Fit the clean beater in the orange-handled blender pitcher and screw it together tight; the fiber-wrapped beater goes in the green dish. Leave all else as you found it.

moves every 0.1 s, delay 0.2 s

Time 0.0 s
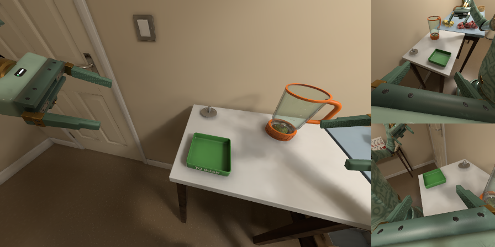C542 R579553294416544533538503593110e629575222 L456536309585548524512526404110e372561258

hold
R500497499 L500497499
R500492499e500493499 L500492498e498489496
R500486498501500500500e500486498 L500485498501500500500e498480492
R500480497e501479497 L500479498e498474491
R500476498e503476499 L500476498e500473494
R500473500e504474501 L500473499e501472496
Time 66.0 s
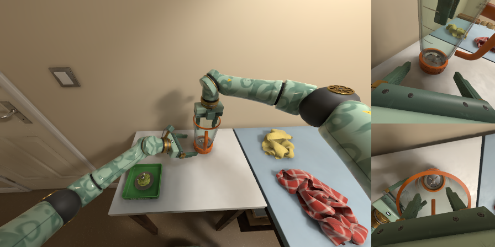C542 R520601354500600501598500522062e578540309 L507623349583543536540500408108e413598274

R500499500500447500500e499498501
R500500500500448500500
R500500499500448500500
R500499499500448499500
R500499499500450499500
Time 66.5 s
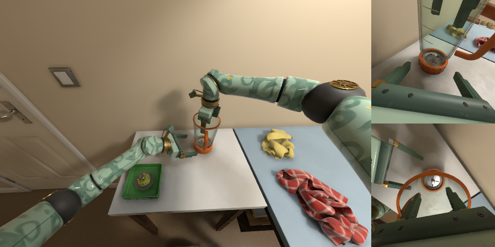C542 R520601354498600501526500597062e578536309 L507623349583543536540500408108e413598274

R500499500500458500500
R500500499499470500500
R500499499500485500500
R500499500500495500500
hold
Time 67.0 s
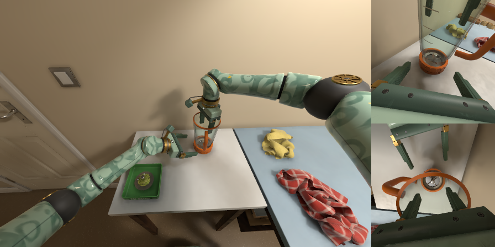C542 R520601354498600499456500590062e577534309 L507623349583543536540500408108e413598274

R500500499
R500500499500501500540
R500499499500506500540
R500499500500512500540
R500500500500521500500
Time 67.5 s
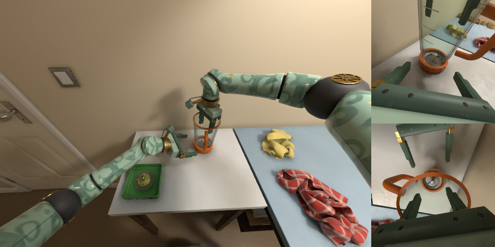C542 R520601354498600499452500588071e577534309 L507623349583543536540500408108e413598274

R500500500501531500500
R500501499501541500500
R500502500501549500500
R499503500500553500500
R499503500500554501500
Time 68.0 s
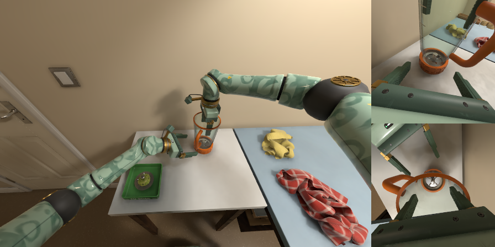C542 R520601354498600500499500600080e578535309 L507623349583543536540500408108e413598274

R499503499501555501500
R499503499501554500500 L502501501
R499503499501554500500e501512500 L514506506
R499503499501554501500 L527512511
R500504499500555501500 L532515513
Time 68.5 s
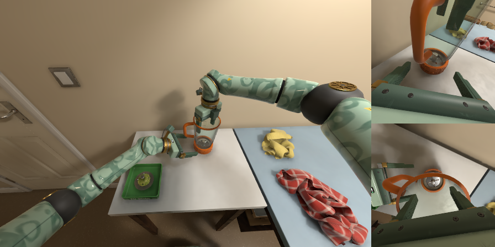C542 R520602354500600501589499545080e578539309 L508623350583543536540500408108e416598275

R500504499500555501500 L529514512
R499504499501554501500 L524512510
R498503499501554501500 L520511508
R499504499501555501500 L512507505
R499504499501553500500 L504502502500500500460
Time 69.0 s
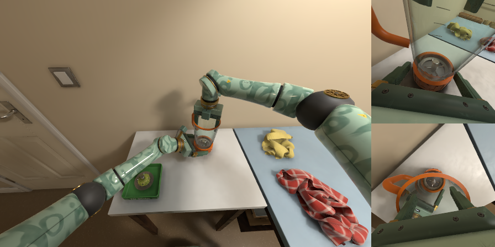C542 R521602354501600501589500455081e578543309 L522630355583542536540500408108e430598279

R499504499501548500500 L500499500500500500460
R499503499501541500500 L500499499500500500460
R499503500501533501500 L500499499500500500490
R499503500501529500500 L500499499500500500490
R499503500501526500500 L500499499500500500490
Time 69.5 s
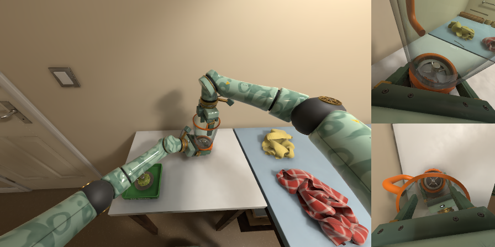C542 R521602354502600499517499401081e577547309 L525632357583542536540500408099e434598280

R499503500501526500500
R499503500502527500500
R500503502502530500500e500512498 L500499503
R502503503502530500500
R503503502502527500500
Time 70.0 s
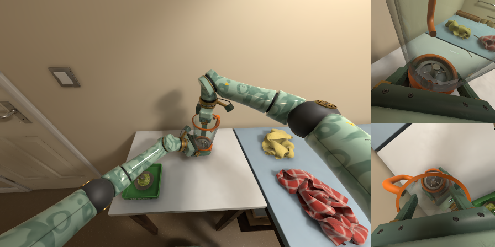C542 R520602353501600498470498405079e576549309 L526632356585543531535499406100e435597281

R503503502501519499500
R503503502501512499500
hold
hold
hold
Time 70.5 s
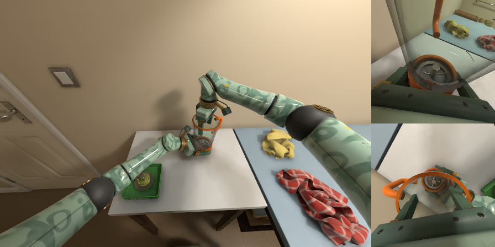C542 R520602353501600498445499416079e576552308 L526631355585543530534498406099e435597281

hold
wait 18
R502502502500504500490 L499500504502496500511
R502501502500500500490 L498500503501498500500
R502500501500499500490 L498500502
R501496500500500500486 L495499500
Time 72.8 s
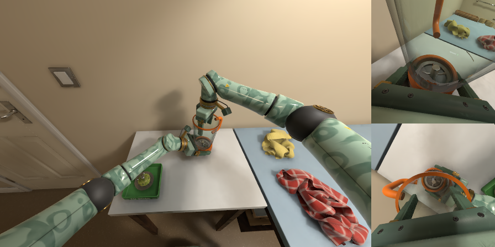C542 R520602354500600498445499417070e576552308 L526631356585543530534499406110e435596282

R500483500 L484492495
R499469499 L471484489
R499459497501500500500 L461479485499500502500e456499489
R501455495502499500516 L458476483498500506500
R504463487506495501500 L464478484496500511500
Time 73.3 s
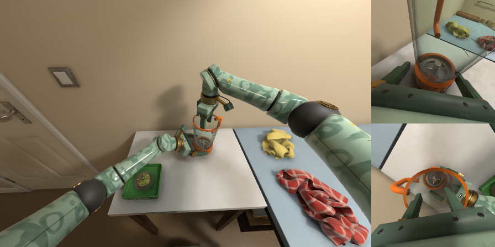C542 R520593354500600498446499416056e577545309 L517627353584543532536499407110e421597278

R506474479510491501517 L472482487494500515500
R508482476511490501500 L477484490493500517500
R508486475512489502514 L479485491493500517500
R507489475512489502500 L480486491493500517500
R506490476511489502509 L481486491493500517500
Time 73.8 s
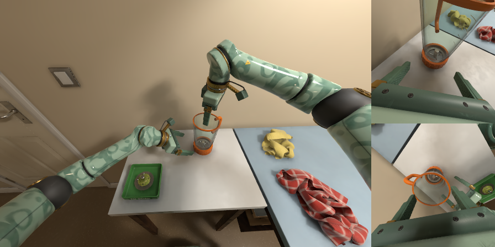C542 R523578347498599512455510411088e586540306 L501618347573562529537500407110e407588281

R506491480509491502500 L483487493494500515500
R504493484507493501500 L486490494495500512500
R502497491 L492495496497500507500
R500499497501499500500 L497498499
hold
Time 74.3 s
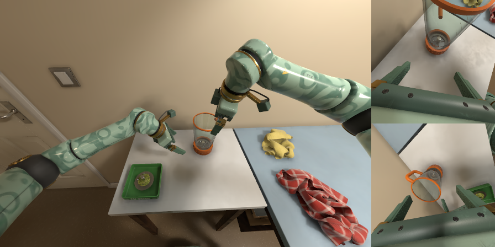C542 R526573336491595531470527408110e599541300 L491612342553582522538500408110e403575288

hold
hold
hold
hold
hold
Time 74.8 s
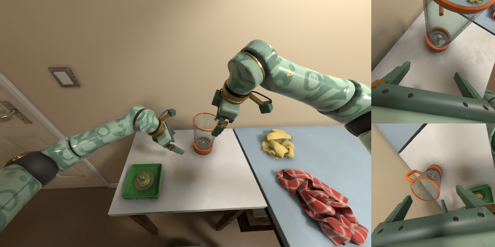C542 R526573335490594532471528408110e599541300 L490611342551584521538500408110e403573289

hold
hold
hold
hold
hold
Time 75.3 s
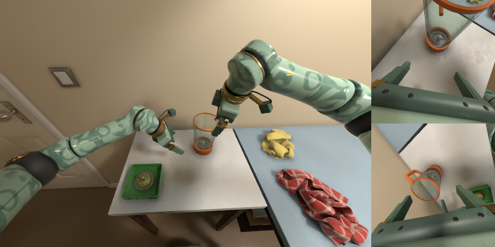C542 R526573335490594531471528408110e599541300 L490611342551584521538500408110e403573289

done
